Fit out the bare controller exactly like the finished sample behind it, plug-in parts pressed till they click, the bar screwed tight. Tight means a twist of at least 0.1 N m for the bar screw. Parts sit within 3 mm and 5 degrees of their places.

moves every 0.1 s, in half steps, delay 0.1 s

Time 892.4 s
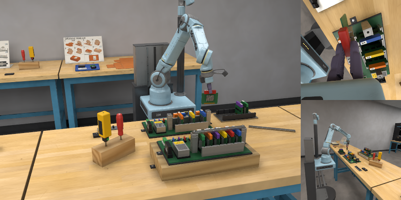C520 R579627632521598502506500400011e555540703

R460500471498562501500
R462500471500562500500
R462502471500562500500
R463504473500560500500
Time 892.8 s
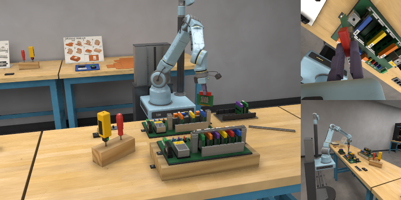C520 R570627625519598491455500411011e559542703

R461506473500562500500
R463510473498562501500
R469516479498560501500
R478522486500560500500
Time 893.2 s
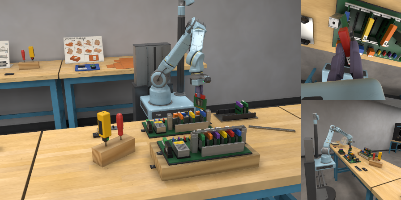C520 R562629619512598483419500441011e566546702

R489530493500554500500
R497534497500544500500
R500536500500526500500
R498534501500510500500
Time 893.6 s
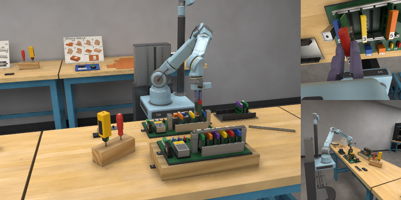C520 R560636618506598481403501475011e576555701

R498520501
hold
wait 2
R499506498501502502500
R497514499
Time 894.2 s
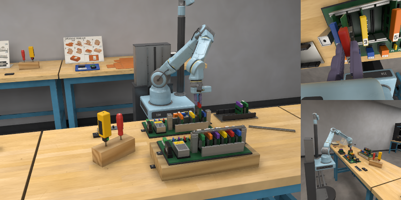C520 R559639618505598480403500477011e579557699

R499514498502502499500
R500510500
R500508500500500500500
R500508500
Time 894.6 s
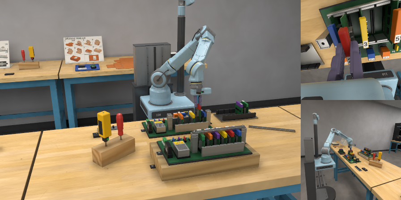C520 R559642617505598481402501478011e580559698

R500508500
R500510500
hold
R500502500
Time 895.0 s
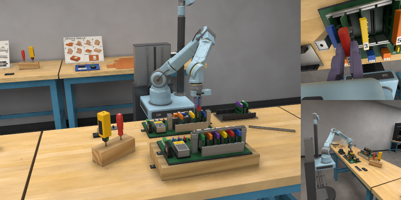C520 R559644617504598481402500478011e581560697

hold
hold
R500510500
R500522500
R500526500
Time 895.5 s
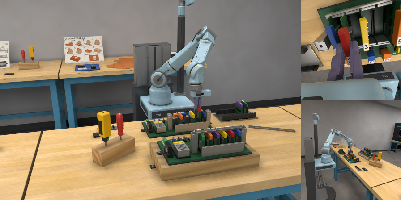C520 R559645618504598481402500478011e581560697

R500522500
R500518500
R500516500
R500510500
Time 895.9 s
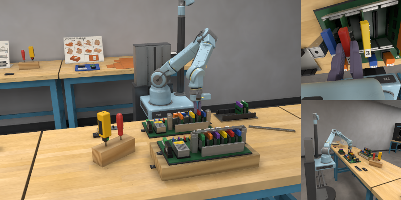C520 R559649617504598481402500478011e582562695

R501508502
R501508502
R501510502
R501512502
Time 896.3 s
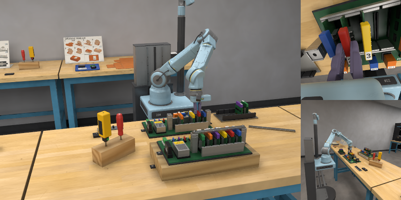C520 R559651617504598481402500478011e582563694

R500512500
R500514500
R500516500
R501516502
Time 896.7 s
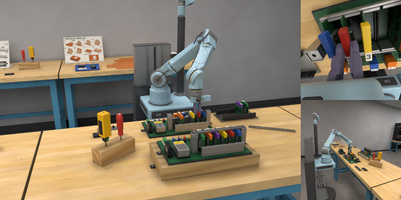C520 R559652617505598480402500478011e582563694

R501516502
hold
R502514499
R500508500
R500500500
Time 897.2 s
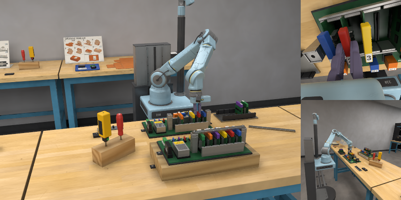C520 R559653618505598480402501478011e583563694

hold
R500498500
hold
hold
R500500500503500501510
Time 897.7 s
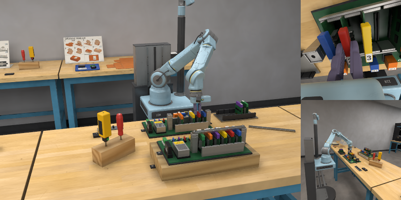C520 R559653617505598480402500478011e583563694

R500500500502500499509
R501500502500500500500
R501500502
R498498501
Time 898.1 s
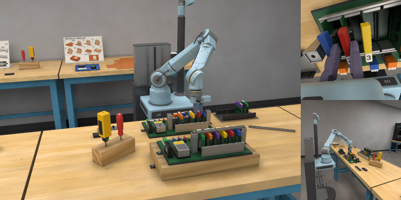C520 R559653618504598481402500478020e583563694

R496494499
R494488500
R496484501
R499480503
